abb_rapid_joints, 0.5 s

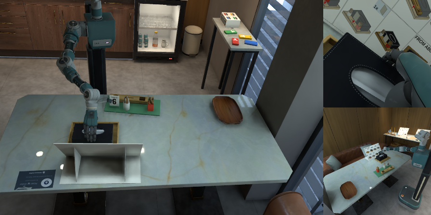R joints 73 19 -71 44 44 -59 46, 784 -161 835, 0 0 -100, 97 -25 0, 96, tips 16 -23 116, 21 121 114, 4 120 118, -12 121 112, -28 112 97. Torso joints 646. Base. Camera 2031 -298 2065, -71 31 -64, 33 94 9
MoveAbsJ [72.9,18.6,-71.4,44.1,43.6,-59.1,45.9], vmax, fine, tool0;
g_MoveTo 96.0;
Set_thumb [15.6,-23.3,116.3];
Set_index [21.3,120.7,113.9];
Set_middle [4.2,120.1,117.8];
Set_ring [-12.4,120.6,112.2];
Set_little [-28.1,112.3,96.6];
Set_torso [646.0];
Set_base [0.0,0.0,0.0];

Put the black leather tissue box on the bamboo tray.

MoveAbsJ [72.8,18.4,-71.3,43.5,43.7,-59.1,45.6], vmax, fine, tool0;
Set_thumb [15.6,-26.9,114.4];
Set_index [21.3,124.5,111.3];
Set_middle [4.1,123.8,115.5];
Set_ring [-12.4,123.4,110.0];
Set_little [-28.0,114.7,93.9];
Set_base [-0.1,-0.1,0.0];
